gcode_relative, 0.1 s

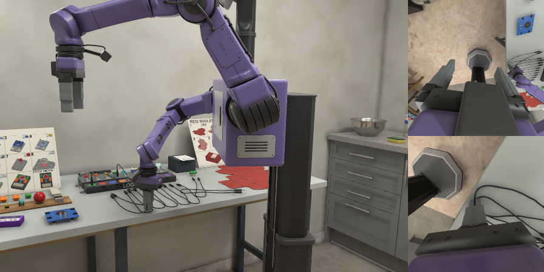R 365 -187 25, 0 0 -100, 91 -40 0, 2. L 537 151 429, 0 0 -100, 0 -100 0, 94. Base. Camera 284 1118 503, -10 -98 -16, -100 9 1

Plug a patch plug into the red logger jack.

T1 G91 G1 X0.0 Y0.0 Z0.0 A0.0 B0.0 C0.0 S0.2
